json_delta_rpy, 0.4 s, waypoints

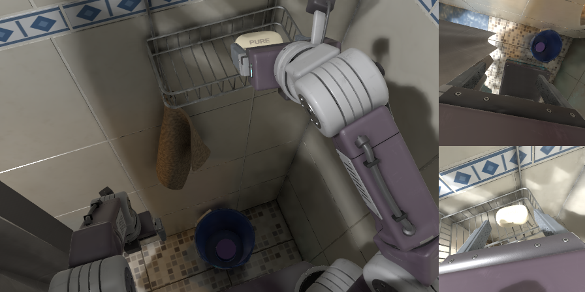R 433 -154 1237, 78 -13 -62, -16 -99 0, 94. L 334 173 760, 0 0 -100, 0 -100 0, 110. Camera 73 57 1689, 43 -16 -89, -33 -94 0

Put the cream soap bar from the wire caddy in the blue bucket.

{"right": {"position": {"x": 19.2, "y": -2.6, "z": -13.2}, "rotation": {"roll": -0.1, "pitch": -0.2, "yaw": 0.0}}, "left": {"position": {"x": -0.4, "y": 0.0, "z": 0.2}}}
